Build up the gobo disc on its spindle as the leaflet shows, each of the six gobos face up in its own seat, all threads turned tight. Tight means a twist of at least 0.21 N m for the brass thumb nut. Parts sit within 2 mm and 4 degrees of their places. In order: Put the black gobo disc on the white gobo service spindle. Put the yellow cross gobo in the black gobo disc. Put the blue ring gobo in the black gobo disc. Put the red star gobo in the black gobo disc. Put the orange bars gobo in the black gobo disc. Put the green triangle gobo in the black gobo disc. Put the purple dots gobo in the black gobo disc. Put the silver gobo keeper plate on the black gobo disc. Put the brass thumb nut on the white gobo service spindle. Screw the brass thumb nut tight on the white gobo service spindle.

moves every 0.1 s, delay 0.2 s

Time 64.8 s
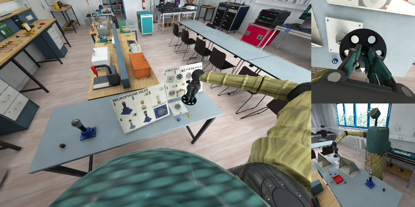C550 R571664405499600500599501517022e653576320 E490550

R507498500
R502498499
hold
hold
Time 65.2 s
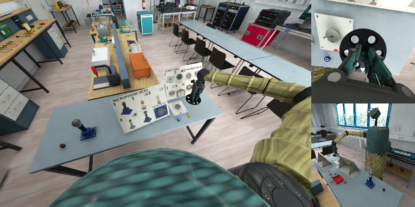C550 R578664405500600500599500516022e654575317 E490550

R499499500
hold
R498499500
hold
hold
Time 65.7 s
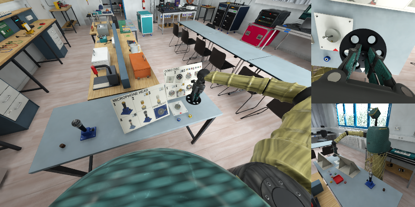C550 R577664405500600500599500517022e654575318 E490550

hold
R491498498500501500500
R480498497500502500500
R469499496500503499500
R462499495500504500500
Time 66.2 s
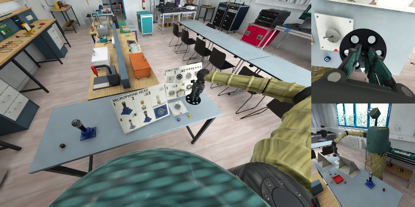C550 R575664405500600500599500515022e653575319 E490550

R460499494500504500500e485503519
R461500494500504500500e484506519
R466501494500504500500e486504517
R471502496500503501500
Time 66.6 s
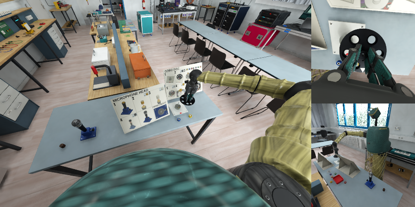C550 R559664403500600500600500510022e647576328 E490550

R476503497500502501500
R482502498500502500500
R488505497
R493506498
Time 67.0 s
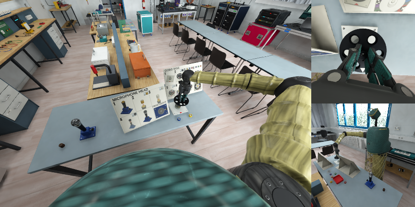C550 R547664401500600500600500505022e641575333 E490550

hold
R499500500
hold
hold
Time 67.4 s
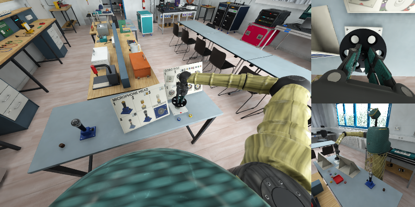C550 R545666401500600500600500505022e640576334 E490550

hold
R499502500
R500504499
R500505499
R500505500
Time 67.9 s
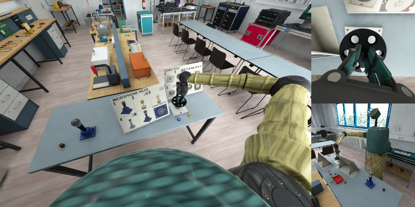C550 R545667401500600500600500505022e640576335 E490550

R499505500
R499504499
hold
R500501500
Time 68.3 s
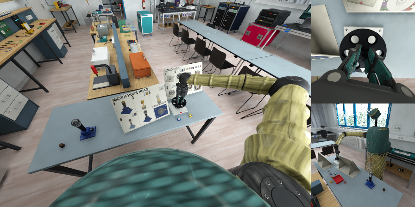C550 R545669401500600500600500505022e640577335 E490550

R499500500
hold
hold
R499503500
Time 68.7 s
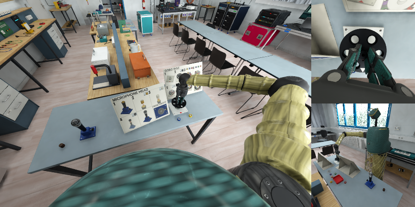C550 R545670401500600500600500505022e640577335 E490550

R499507500
R499509500
R499509500
R499509500
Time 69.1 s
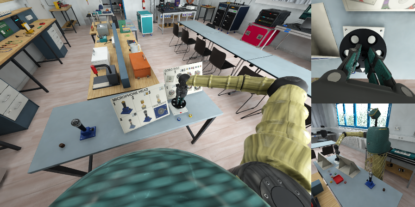C550 R545672401500600500600500505022e639578336 E490550

R499509500
R499507500
R499507500
R499506500
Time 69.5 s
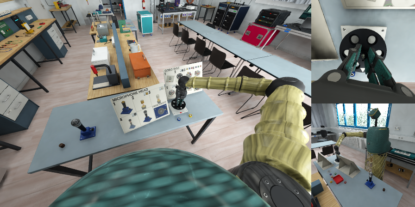C550 R545677401500600500600500505022e638580336 E490550

R499506500
R499505500
R499504500
R499502500
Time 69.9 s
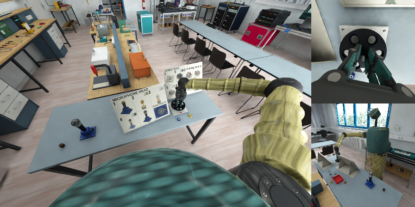C550 R545680401500600500600500505022e638581337 E490550

hold
hold
R499501500500500500512
hold
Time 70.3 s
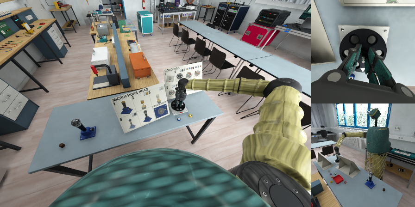C550 R545681401500600500600500505022e638581337 E490550

hold
hold
R501494499
R501485499
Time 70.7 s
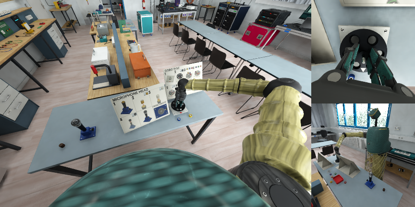C550 R545681401500600500600500505034e638581337 E490550

R500478499500499500503e505496495
R500474499500495500500
R502477497500491500503
R504485494500488500500
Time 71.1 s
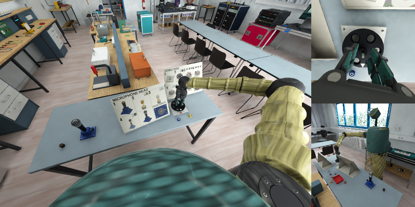C550 R546674401500600500600500508037e640579335 E490550

R507492489500485500505
R510497486499483500500
R513500485499482500505
R515501484500482500500
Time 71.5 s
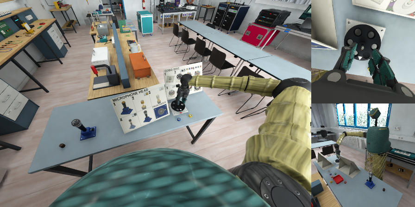C550 R549669397500600500596500529045e644577331 E490550

R516502485500482500505
R517502485500482500500
R518503485500482499500
R519504484500482499500e516503479
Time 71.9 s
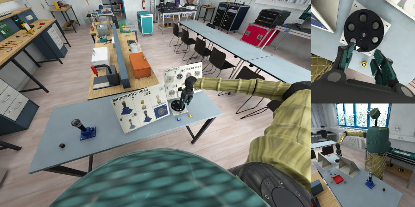C550 R556670390500600500584500554055e650576324 E490550

R519504484500482500500
R520504484499482500500
R519503485500482500500
R518504485500482500500
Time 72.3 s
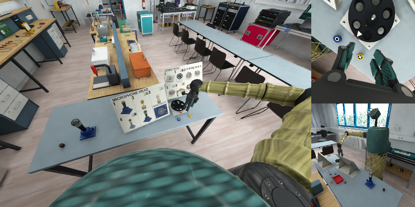C550 R565671383500600500566500575055e656576315 E490550

R518504485500482500500
R517504486500484499500
R514503488500487499500
R510502492499491500500
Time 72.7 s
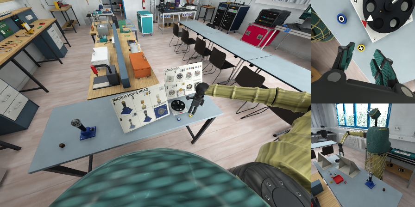C550 R573673377500600501544499590055e661576306 E490550

R506501496499495500500
R502501498500498500500
hold
hold
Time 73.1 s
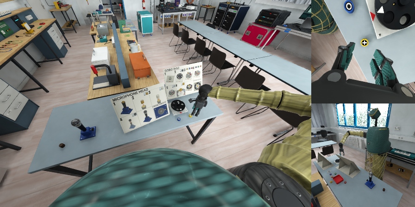C550 R576674375500600500535500594055e663576302 E490550

R499499500
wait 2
R499500500
hold
R499504500500500500490
R498512500
R498521500500500500489
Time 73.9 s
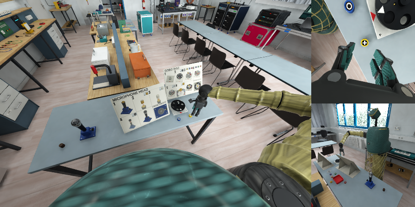C550 R576675375500600500535500594050e663576303 E490550

R499528500
R499528500
R500522499
R500512499e498507502
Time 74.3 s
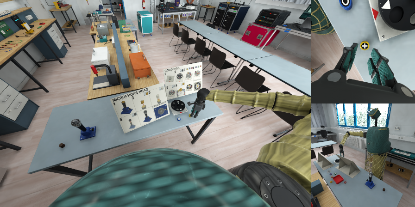C550 R575686375500600500535500594040e661578306 E490550

R499504499
hold
R499499500
hold
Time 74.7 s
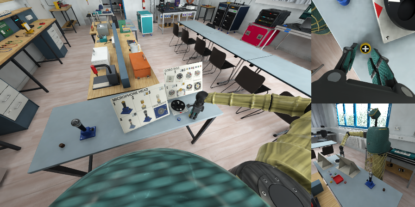C550 R575689375500600500535500594040e661580307 E490550

hold
R499500500500500499461
hold
hold
R500499499
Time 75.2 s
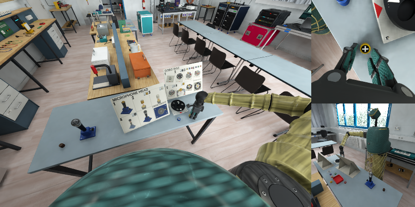C550 R575689375500600500535500594027e660580308 E490550

hold
hold
R499496500500499500500
R499490500500497500500
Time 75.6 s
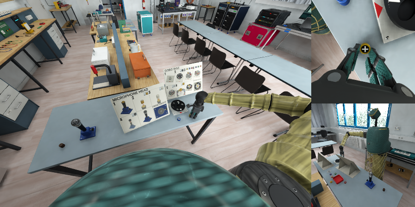C550 R575689375500600500535500594026e660580307 E490550

R498487501500493500500
R496487501500488500500
R493488503500485500500
R491489504500483500500
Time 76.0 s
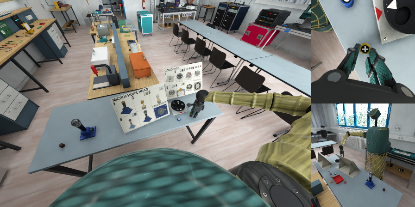C550 R574684375500600500522500597026e661578307 E490550

R488489506500482500500
R486490507500481500500
R484490507499481500500
R484490508500482500500
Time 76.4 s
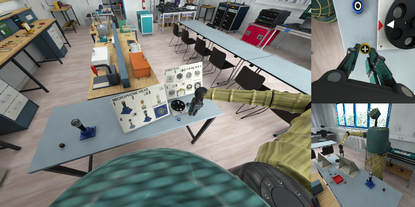C550 R570680378500600500499500600026e659577310 E490550

R485490508500482500500
R485490508500482500500e492500512
R484490509500482500500
R484490509500482500500
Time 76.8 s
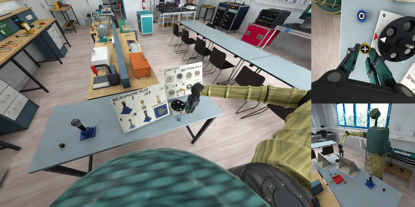C550 R563675381500600500471500596026e655576316 E490550

R484489509500481500500
R484489509500481500500
R485490509501482500500
R485490510501482500500
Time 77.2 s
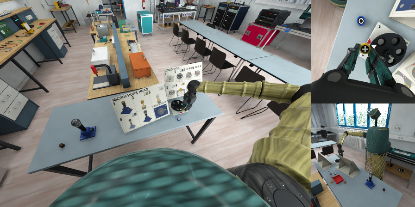C550 R556670386500600500443500582026e651574322 E490550

R485490512500482500500
R485491513500482500500e488499515
R485492515500482500500e488500515
R484493517500482500500
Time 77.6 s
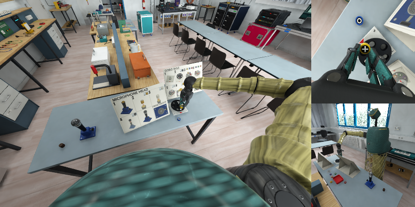C550 R550667390500600500425500566026e646572328 E490550

R483494520500481500500
R485496522501482500500
R486498523501482500500
R486501524501482500500
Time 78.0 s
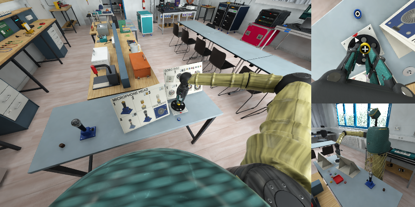C550 R544665399500600500410500543026e640572335 E490550

R487505524500482500500
R489509522500482500500e483506516
R491512518501484500500e486507512
R494514512501487500500e489506509
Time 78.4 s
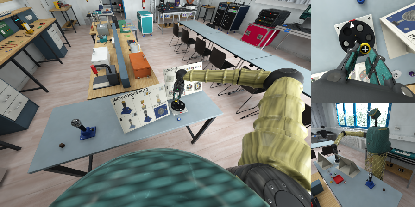C550 R538668410500600499401500513026e632572343 E490550

R497514506501490500500e494507505
R499512502501494500500
R499510500500497500500
R499508500
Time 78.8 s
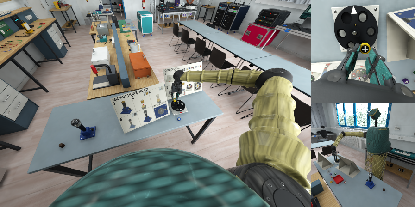C550 R537673413500600500400500500026e628574345 E490550

R499506499
hold
R500500499
hold
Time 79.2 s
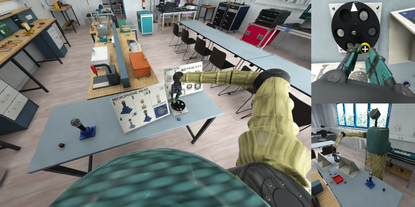C550 R537675413500600500400500500026e628575346 E490550

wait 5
R499499500
hold
hold
R499500500
Re497496502
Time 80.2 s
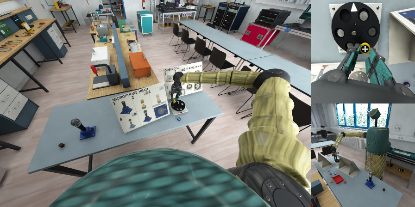C550 R537675413500600500400500500026e628575346 E490550

R499504500500499500500
R499508500
R500510499
R500506500
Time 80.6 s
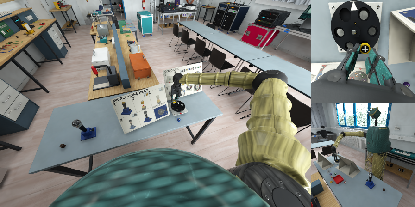C550 R537680413500600500400500499026e627577347 E490550

R500505499
R500505499
hold
hold
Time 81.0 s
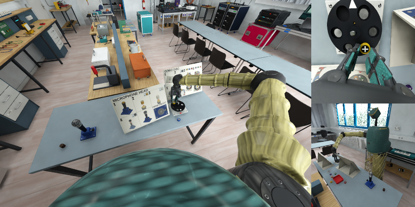C550 R537682413500600500400500499026e626578347 E490550

hold
hold
R499502501
hold
